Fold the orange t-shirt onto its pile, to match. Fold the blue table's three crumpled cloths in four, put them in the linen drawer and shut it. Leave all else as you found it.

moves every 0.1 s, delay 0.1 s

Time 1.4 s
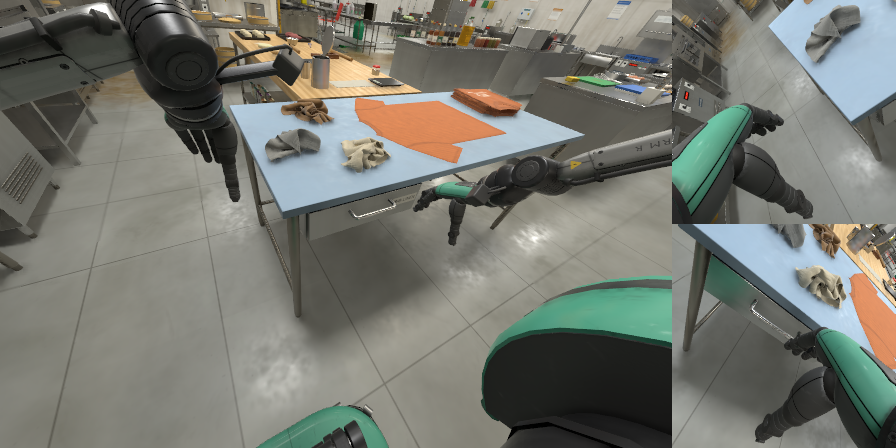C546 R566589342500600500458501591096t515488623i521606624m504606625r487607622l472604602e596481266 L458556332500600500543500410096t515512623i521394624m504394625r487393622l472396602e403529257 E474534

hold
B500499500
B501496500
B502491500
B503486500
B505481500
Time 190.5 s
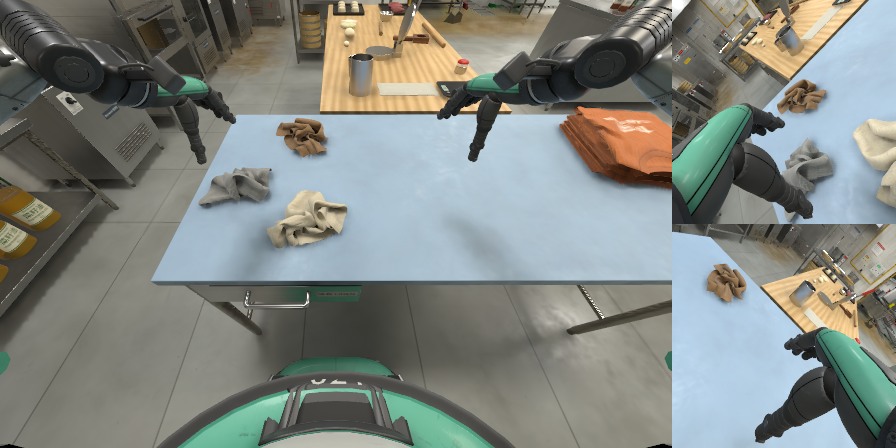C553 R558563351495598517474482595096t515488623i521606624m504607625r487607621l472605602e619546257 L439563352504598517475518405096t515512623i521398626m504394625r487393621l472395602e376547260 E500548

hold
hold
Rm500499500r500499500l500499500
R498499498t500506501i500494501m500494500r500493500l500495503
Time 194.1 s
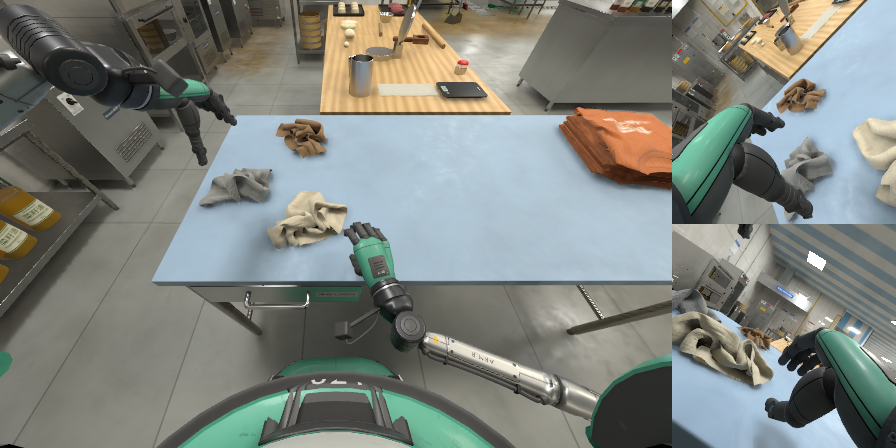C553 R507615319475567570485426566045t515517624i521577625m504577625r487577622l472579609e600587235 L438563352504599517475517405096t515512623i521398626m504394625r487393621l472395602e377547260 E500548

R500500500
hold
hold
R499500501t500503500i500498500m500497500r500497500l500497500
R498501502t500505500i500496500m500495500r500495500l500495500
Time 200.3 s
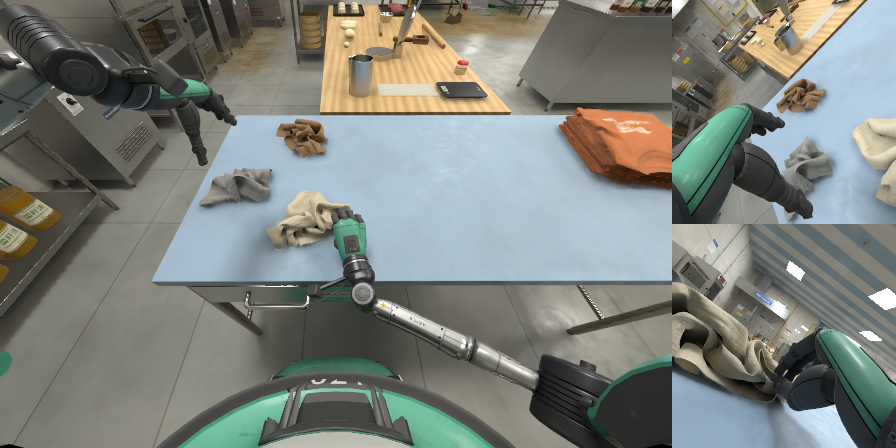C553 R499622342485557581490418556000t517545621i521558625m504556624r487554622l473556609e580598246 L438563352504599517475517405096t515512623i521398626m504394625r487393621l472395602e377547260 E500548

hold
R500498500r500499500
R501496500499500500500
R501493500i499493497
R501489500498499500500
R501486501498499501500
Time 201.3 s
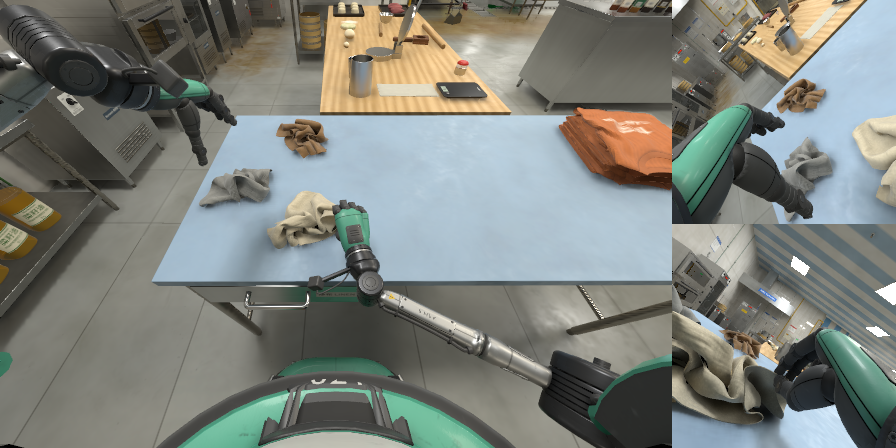C553 R500613342482561577489421561000t517545621i521558624m504556624r487553622l473556609e585595247 L439563352504599517475517405096t515512623i521398626m504394625r487393621l472395602e377547260 E500548

R503471502496497501500
R504469502496497501500
R504468502496497501500e513488512
R505466502497498500500e513487514
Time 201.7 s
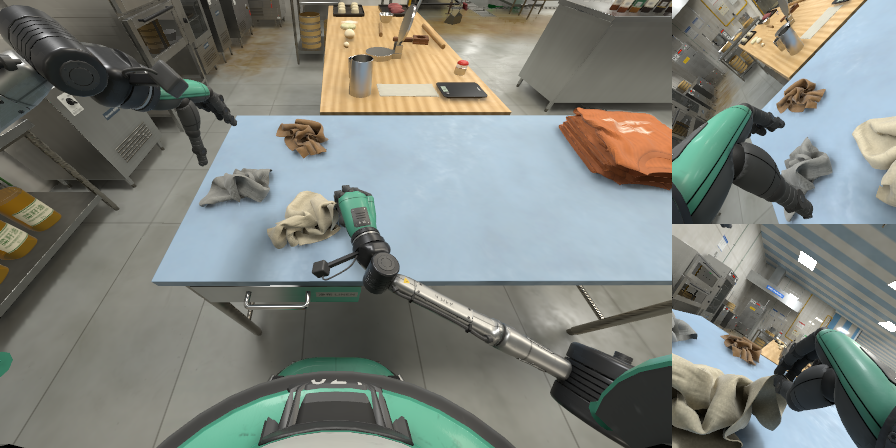C553 R501601343478566572488425565000t517546621i521558624m504556624r487553622l473556609e589591251 L438563352504599517475517405096t515512623i521398626m504394625r487393621l472395602e377547260 E500548

R505465501498498500500e511487513
R506464501498498500500e511487513
R506463502498498501500e511486514
R506462502498497501500
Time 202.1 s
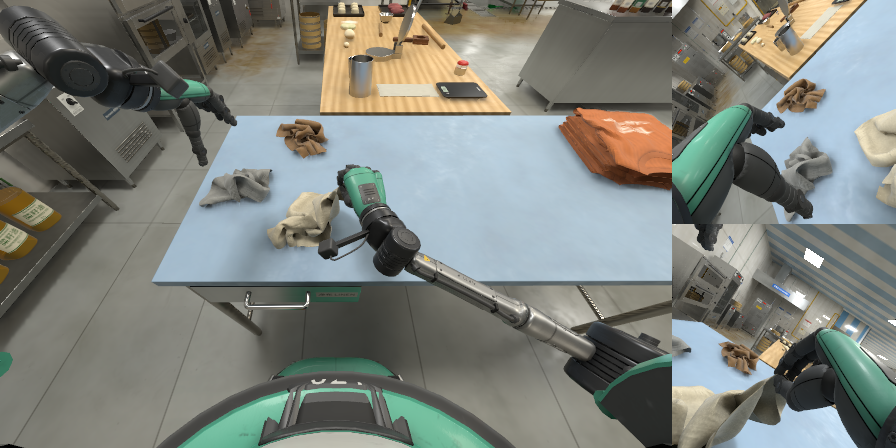C553 R503586344476568569486427567000t517546621i521558624m504556624r487553622l473556609e594586256 L438563352504599517475517405096t515512623i521398626m504394625r487393621l472395602e377547260 E500548

R507461502498497500500
R508460501498498500500
R508460501498498500500
R508460501499497501500e510479515
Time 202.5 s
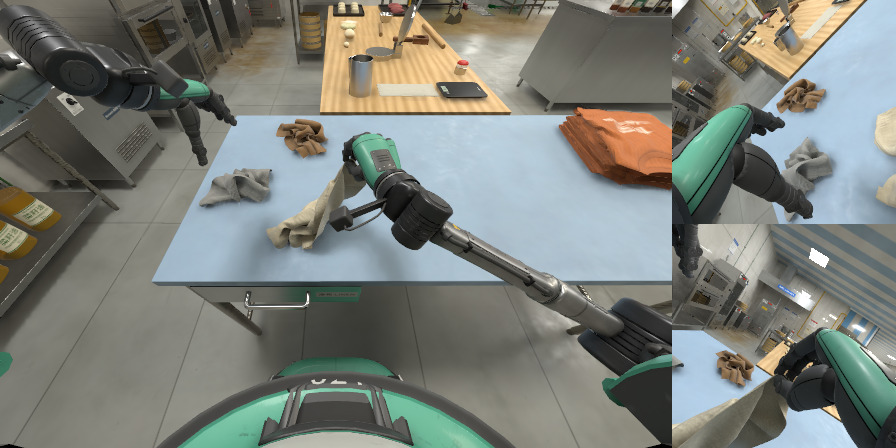C553 R506572344474570566484429569000t517546621i521558624m504556624r487553622l473556609e597580261 L438563352504599517475517405096t515512623i521398626m504394625r487393621l472395602e376547260 E500548

R508460502499497501500
R509460501498498500500
R509460501498498500500
R509461501498497501500
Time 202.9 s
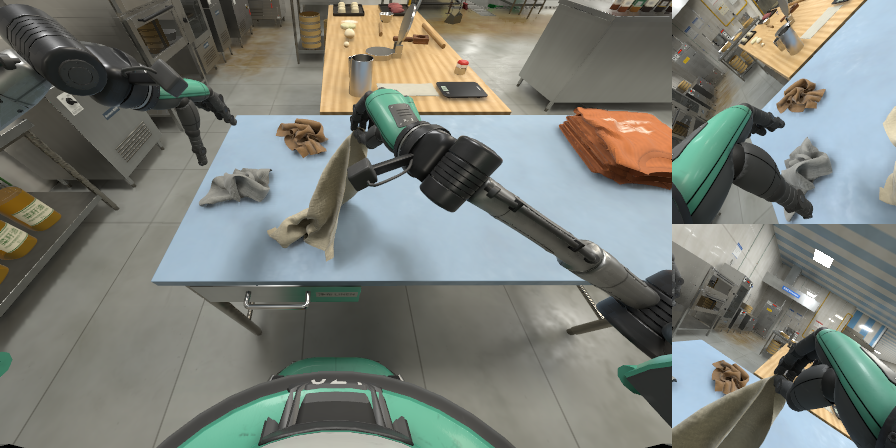C553 R510553344471572563482431570000t517546621i521558624m504556624r487553622l473556609e601570268 L438563352504599517475517405096t515512623i521398626m504394625r487393621l472395602e376546260 E500548

R509462501498497501500
R509464501498498500500e506478510
R509465500499498500500e505478509
R509466500499498500500
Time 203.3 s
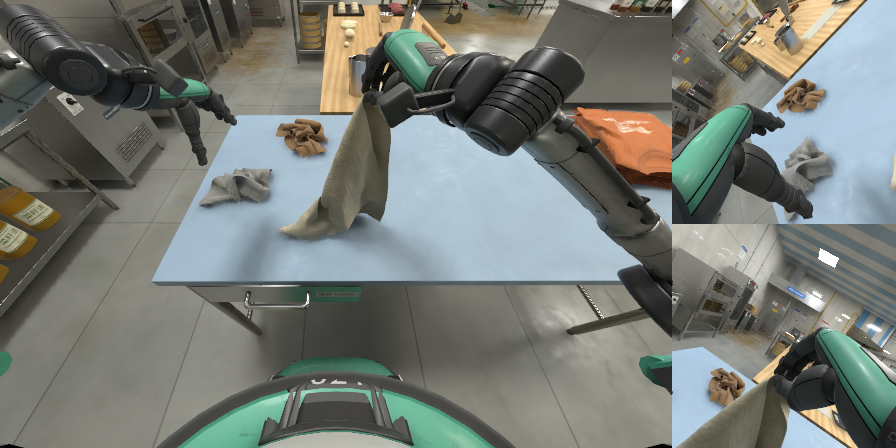C553 R513539345468573560480433571000t517546621i521558624m504556624r487553622l473556609e603563272 L439563352504599517475517405096t515512623i521398626m504394625r487393621l472395602e376547260 E500548

R509468500498498501500
R509469501499498501500
R508472501499498500500
R507474500499498500500
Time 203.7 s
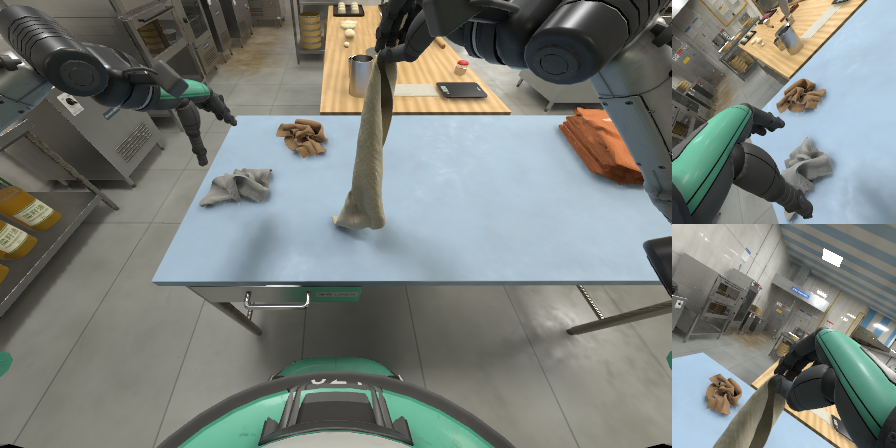C553 R517524345466574558478434572000t517546621i521558624m504556624r487553622l473556609e604554276 L438563352504599517475517405096t515512623i521398626m504394625r487393621l472395602e377547260 E500548

R507476500
R506479500499499500500
R506482500499499500500
R505485500
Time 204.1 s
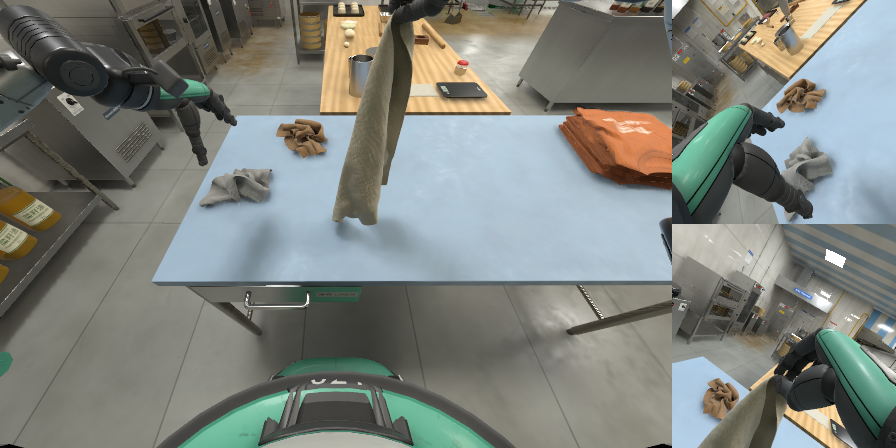C553 R520515345465575556477435572000t517546621i521558624m504556624r487553622l473556609e604550278 L438563352504599517475517405096t515512623i521398626m504394625r487393621l472395602e377547260 E500548

R504488500500499500500
R502492499
R502495499
R501497500
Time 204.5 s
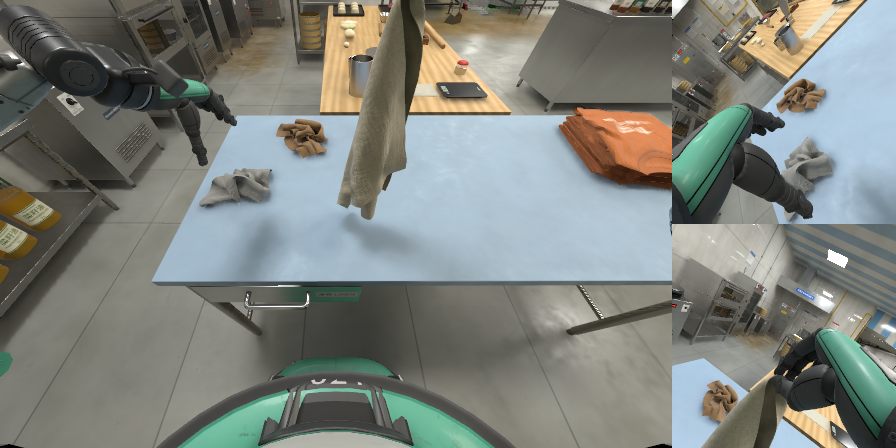C553 R521511345464575555476435572000t517546621i521558624m504556624r487553622l473556609e604548279 L438563352504599517475517405096t515512623i521398626m504394625r487393621l472395602e376547260 E500548

hold
hold
hold
hold
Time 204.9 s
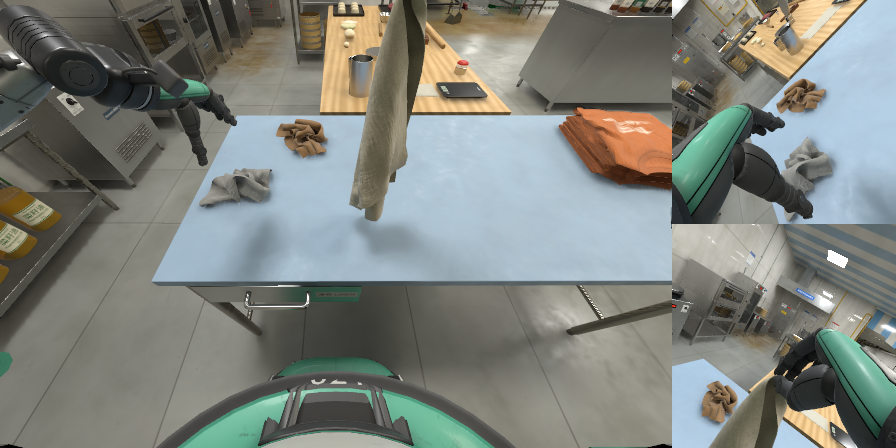C553 R521510345464575555476435572000t517546621i521558624m504556624r487553622l473556609e604548279 L438563352504599517475517405096t515512623i521398626m504394625r487393621l472395602e377547260 E500548

hold
hold
hold
hold
